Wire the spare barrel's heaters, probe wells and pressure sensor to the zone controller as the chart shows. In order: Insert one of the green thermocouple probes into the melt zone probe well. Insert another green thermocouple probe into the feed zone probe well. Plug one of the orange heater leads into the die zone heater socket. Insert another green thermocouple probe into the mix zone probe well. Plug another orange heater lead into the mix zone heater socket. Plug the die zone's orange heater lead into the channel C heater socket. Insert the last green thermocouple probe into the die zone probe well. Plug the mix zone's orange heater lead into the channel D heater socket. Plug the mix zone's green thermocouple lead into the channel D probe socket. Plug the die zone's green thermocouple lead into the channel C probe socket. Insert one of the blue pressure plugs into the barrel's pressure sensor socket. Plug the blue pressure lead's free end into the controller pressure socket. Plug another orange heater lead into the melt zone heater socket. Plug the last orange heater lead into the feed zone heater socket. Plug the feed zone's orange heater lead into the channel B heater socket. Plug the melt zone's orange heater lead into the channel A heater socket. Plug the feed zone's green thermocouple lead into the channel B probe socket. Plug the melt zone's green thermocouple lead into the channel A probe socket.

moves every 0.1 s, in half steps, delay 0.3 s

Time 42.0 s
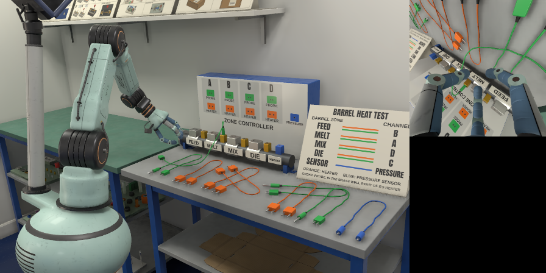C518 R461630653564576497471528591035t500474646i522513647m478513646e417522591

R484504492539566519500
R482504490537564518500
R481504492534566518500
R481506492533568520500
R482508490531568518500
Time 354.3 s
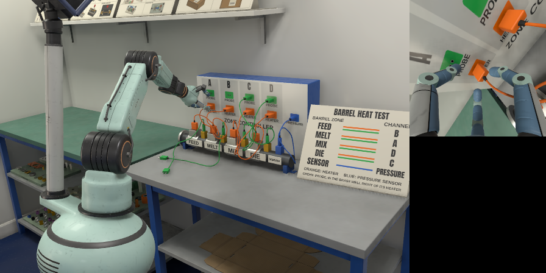C518 R489609718559552562462585464054t500459649i528516646m472516646e439540598

R443506419510558538500
R451512424510566540500t500499501i504502501
R458518430512572539500
R462518436510574535500t500501500i499500500m501500500
R464520440507574532500t500505499i495497499m505497499
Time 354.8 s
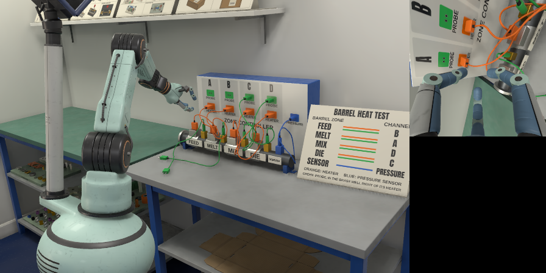C518 R473607696563564544433573488045t500469647i526515646m474515646e432529590

R468524441505576531500t500501500i500500501m499500500
R471528444502576528500t500504499i496498499m504498499
R473530445499578526500t500499501i501500501m499501501
R475532447496578523500t500499500i501500500
R476534448492578522500
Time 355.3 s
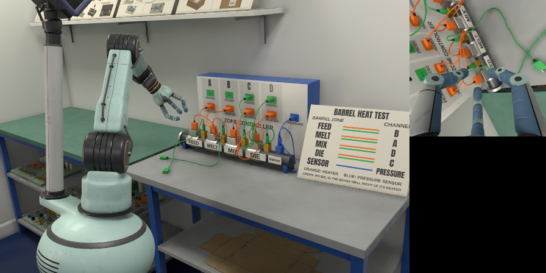C518 R464612680560579512424552540040t500472646i524514646m476514646e429530592

R476538448486578520500
R479544448482578518500
R480550449476574516500
R480556449469572515500
R482566450463568513500
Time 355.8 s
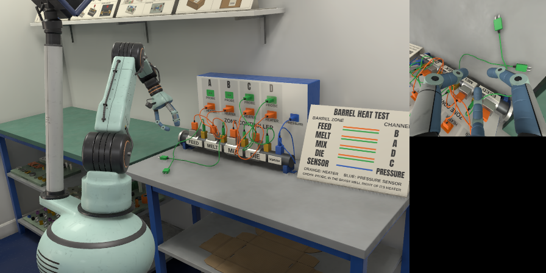C518 R456622663534588468466544583042t500471646i525514647m475515647e433541601

R485576453460562513500
R488582458462546510500
R490582465469528508500
R491564477479514506500
R498540487490506502500
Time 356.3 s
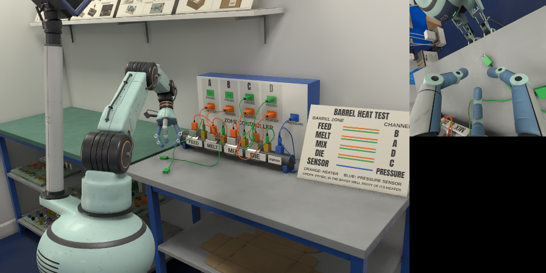C518 R451639649493574433510567573042t500471646i525514647m475515647e442563611

R500518494
hold
hold
hold
R498510496499498502500
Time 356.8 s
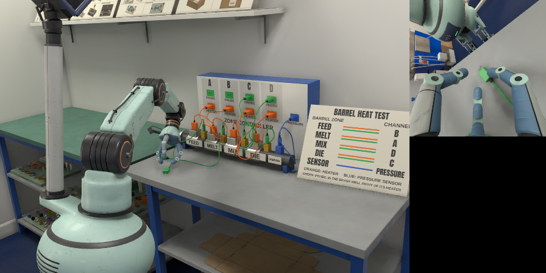C518 R449650644484565425515576563042t500471646i525514647m475515647e444571614

R499520492
R499526489
R498528487
R498522490
R498514493502500501500t500504500i496498500m505497500
